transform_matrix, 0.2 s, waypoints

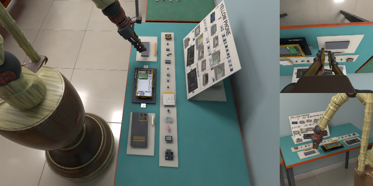R 455 419 74, 47 6 -88, -12 99 0, 11. Base. Camera 612 -294 835, -13 49 -86, 98 19 -3
matrix: -0.876 -0.125 0.467 0.455 -0.109 0.992 0.060 0.419 -0.471 0.002 -0.882 0.074; gripper: 0.011
base: 0.000 0.000 0.000

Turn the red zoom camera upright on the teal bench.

matrix: -0.767 -0.124 0.629 0.450 -0.099 0.992 0.076 0.419 -0.634 -0.004 -0.774 0.074; gripper: 0.007
